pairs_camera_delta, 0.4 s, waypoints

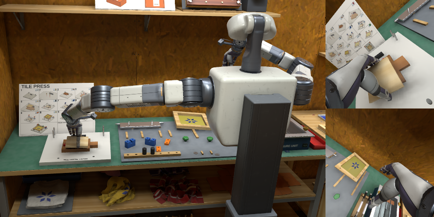R 356 -208 1878, -4 93 36, -16 -36 92, 96, tips 15 -12 123, 21 106 124, 4 106 125, -13 107 122, -28 104 102. L -434 164 1775, -3 93 37, 17 37 -91, 96, tips 16 14 122, 21 -106 124, 4 -106 125, -12 -106 122, -27 -99 105. Base. Camera 869, 4 -93 -36

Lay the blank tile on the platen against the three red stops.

R: position x=+0 y=+0 z=+0 | L: position x=+0 y=+6 z=-1 rotation rx=+1.3 ry=+0.3 rz=-2.2 grip=-6 thumb thumb_x=-3 thumb_y=-22 thumb_z=+3 index index_x=-1 index_y=+17 index_z=+4 middle middle_x=+0 middle_y=+7 middle_z=+0 ring ring_x=+0 ring_y=+7 ring_z=+1 little little_x=+0 little_y=-1 little_z=+0 | base forward=+0 left=+0 turn_left=+0.0
